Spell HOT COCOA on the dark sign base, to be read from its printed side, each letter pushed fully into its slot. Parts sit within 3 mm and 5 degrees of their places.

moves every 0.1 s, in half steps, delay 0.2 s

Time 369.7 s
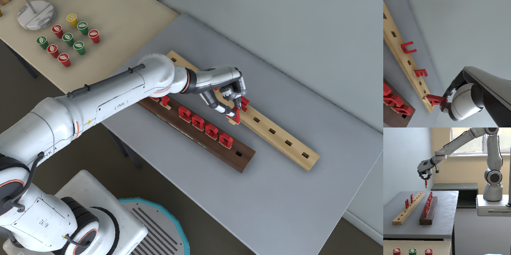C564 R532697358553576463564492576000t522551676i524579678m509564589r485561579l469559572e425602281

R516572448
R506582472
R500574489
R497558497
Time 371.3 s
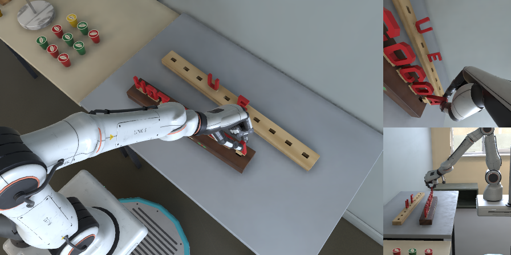C564 R537721343553576464564492576000t522551676i524579678m509564589r485561579l469559572e430602285

hold
R498500499
hold
hold
R500502500497496501500
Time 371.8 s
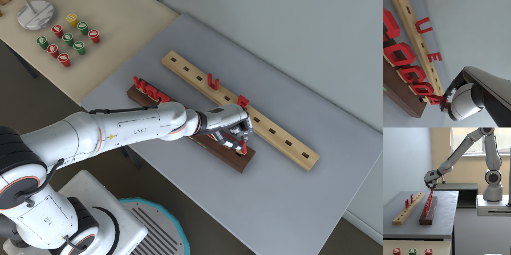C564 R537721343553576464564492576000t523551676i524578678m509564589r485561579l469559572e430602285

R500508500494492504500
R500510500
R498510499
R498510499
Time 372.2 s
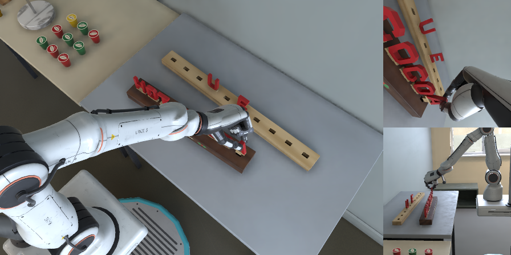C564 R537722343553576463561495579000t523551676i524578678m509564589r485561579l469559572e431603285

R499512497
R501510498
R501506498
hold
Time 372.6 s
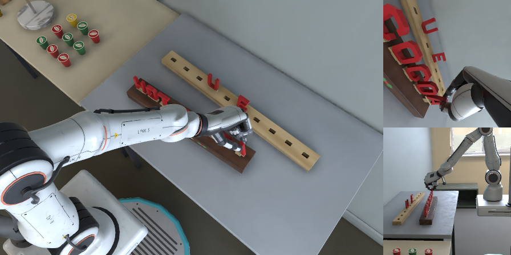C564 R537725343553576463561495579000t523551676i524579678m509564589r485561579l469559572e432603287

hold
hold
R498504499
R498510499
R500514500
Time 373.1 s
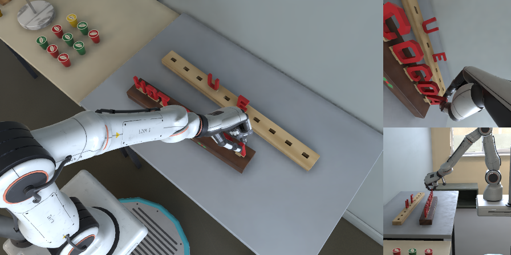C564 R537726343553576464561495579000t523551676i524579678m509564589r485561579l469559572e433603287

R501514498
R499512497
R498506499
R498504499
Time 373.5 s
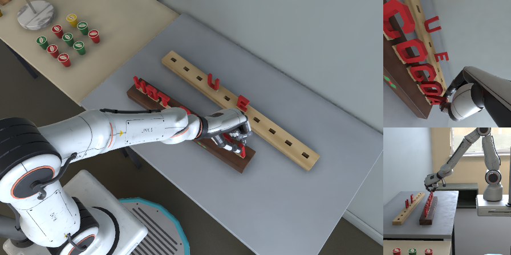C564 R537729343553576463561495579000t523551676i524579678m509564589r485561579l469559572e434603289

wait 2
Rt501508498i501492497
R499502497t501500500i500499500l500500501
R499500497t500499500i500501500l500500501
Rt500499500i500501500l501500500
R498498499t500498500i500502500l501500500
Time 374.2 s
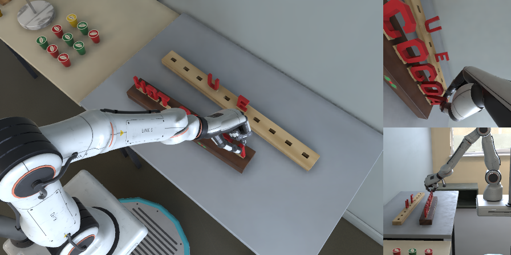C564 R537729343553576464561495579001t522550676i523580678m509564589r485561579l469559573e435604289

R498494499t501498500i500503500
R500476500t500491500i498511500m500498506r500498505l500499502
R501456498t499486500i498516500m500499506l501496505
R499436497t499483500i498518500m500499511r501496506l501498507
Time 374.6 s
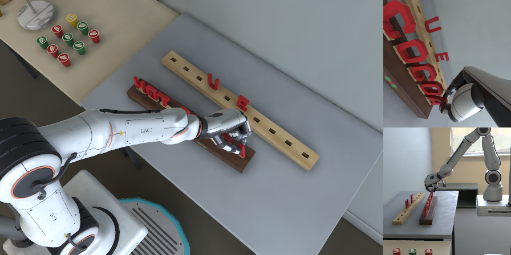C564 R537728343553576463561495579005t522547676i523583678m509564589r485561580l469559573e434604289

R499426497t500482500i500518500m500500506r500499508l501499504
R500422500t500485500i500515500m499501505r500499506l501500502
R500424500t500492500m500500503r500501505l501500502
R500436500m500499505r500500503l500500502
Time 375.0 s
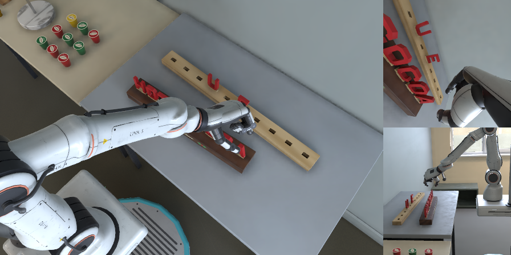C564 R537714343554576464561494579037t521526676i522606678m509562600r486557589l469556580e427602282

R501452498r500500503l500500502
R501472498498500499500l500500503
hold
Rl501500502
